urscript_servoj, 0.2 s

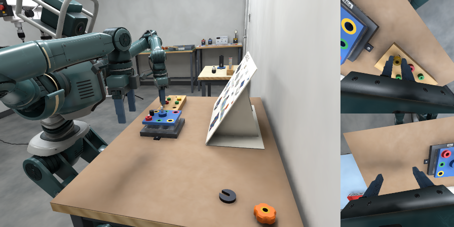R joints 122 52 -99 119 -65 95 -119, 359 -193 164, -1 0 -100, -10 99 0, 81. L joints 126 55 -121 131 -76 77 -81, 338 207 65, 1 0 -100, -50 87 -1, 22. Torso joints 278. Base. Camera 658 -741 395, -27 89 -37, 96 26 -7
servoj([2.1237, 0.9048, -1.7239, 2.0841, -1.1292, 1.6578, -2.0733]) # right
rq_move(67) # right
servoj([2.1968, 0.9613, -2.1157, 2.2861, -1.3237, 1.3382, -1.4166]) # left
rq_move(204) # left
set_torso([0.278])
set_base([0.000, 0.000, 0.0000])

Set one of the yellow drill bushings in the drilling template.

servoj([2.1256, 0.9044, -1.7227, 2.0817, -1.1268, 1.6602, -2.0745]) # right
servoj([2.2623, 0.8823, -2.0648, 2.2215, -1.2008, 1.3756, -1.4213]) # left
rq_move(255) # left
set_torso([0.276])
set_base([0.000, 0.000, -0.0001])
